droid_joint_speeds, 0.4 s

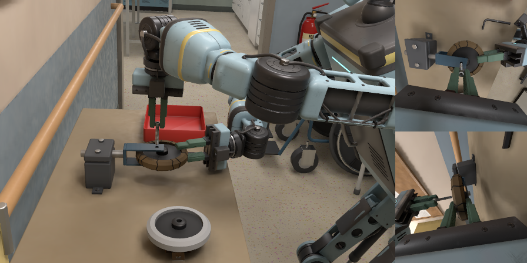R joints 84 21 -97 108 -37 -72 6, 546 32 71, 94 33 1, 1 -1 -100, 24. L joints 122 9 -85 62 91 -97 139, 603 52 159, 1 1 -100, -100 8 -1, 12. Torso joints 406. Base. Camera 588 984 580, -8 -90 -43, -100 6 6

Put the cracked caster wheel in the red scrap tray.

[-0.14, 0.14, -0.13, 0.49, -0.17, -0.35, -0.16, 1.00, 0.00, 0.00, 0.00, 0.00, 0.00, 0.00, 0.00, 1.00, -0.001, 0.000, 0.000, 0.000]
